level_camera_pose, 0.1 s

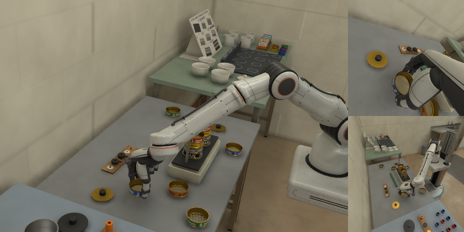R -43 887 1162, 0 100 0, -40 0 92, 74, tips 21 19 176, 34 114 178, 9 114 178, -14 58 83, -31 59 74. Base. Camera 1688, 4 45 89, 100 -9 0
R489722540500600500460500592074t500500500i500500500m500500500r500500500l500500500 B500500500

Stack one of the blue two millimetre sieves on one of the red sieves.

R492710548501600500460500592059t501518498i499491499m500493499r500501498l500501498
